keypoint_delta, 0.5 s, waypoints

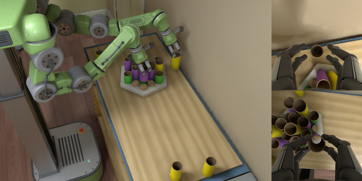R 41 990 1060, 27 96 9, 43 -3 -90, 26, tips 18 -21 146, 18 21 146, -18 22 146, -18 -23 146. L 232 1022 1251, 47 88 7, 14 0 -99, 56, tips 19 36 146, 18 -36 146, -18 -36 147, -18 37 147. Base. Camera 1165, 0 74 68, 100 0 0

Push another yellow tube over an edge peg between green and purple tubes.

R501512502506499486493500513t500507498i500490497m500491497r500509498 L502524500498500508502500489t500495501i500505501m500505500r500495500 B500500500
